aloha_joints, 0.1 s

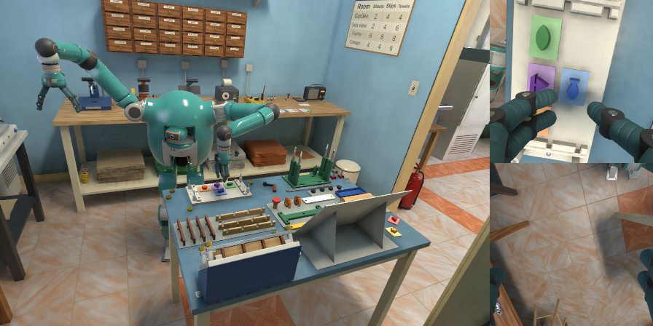R joints 29 144 -8 78 -38 101 85, 373 -482 407, 0 0 -100, 0 100 0, 126, tips 0 -75 146, 12 74 147, -12 74 147. L joints 114 75 -89 115 -78 80 81, 445 214 111, -5 2 -100, 95 32 -4, 29, tips 0 24 145, 12 -22 147, -12 -22 147. Torso joints 419. Base. Camera 1640 70 805, -87 18 -45, 16 98 9
[1.989, 1.309, -1.561, 2.004, -1.355, 1.400, 1.409, 0.23, 0.000, 0.024, 0.145, 0.012, -0.022, 0.147, -0.012, -0.022, 0.147, 0.506, 2.515, -0.136, 1.366, -0.666, 1.755, 1.481, 1.00, 0.000, -0.075, 0.146, 0.012, 0.074, 0.147, -0.012, 0.074, 0.147, 0.419, 0.000, 0.000, 0.000]

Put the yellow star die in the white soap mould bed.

[1.989, 1.312, -1.561, 2.006, -1.356, 1.399, 1.408, 0.23, 0.000, 0.024, 0.145, 0.012, -0.022, 0.147, -0.012, -0.022, 0.147, 0.510, 2.516, -0.138, 1.370, -0.666, 1.755, 1.484, 1.00, 0.000, -0.075, 0.146, 0.012, 0.074, 0.147, -0.012, 0.074, 0.147, 0.419, -0.004, 0.012, -0.012]
